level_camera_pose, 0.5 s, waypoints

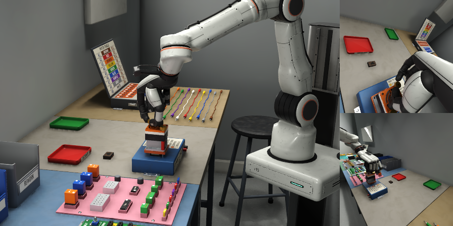R -53 484 1451, 1 100 0, -44 0 90, 8, tips 23 46 154, 26 89 156, 9 62 91, -14 59 80, -31 59 73. Base. Camera 1434, 0 29 96, 100 -1 0
R487621613501600500456500590008t500500500i500500500m500500500r500500500l500500500 B500500500

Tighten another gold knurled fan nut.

R487621613500600500412500548004t501500501i500492501m500500514r499497513l501497512
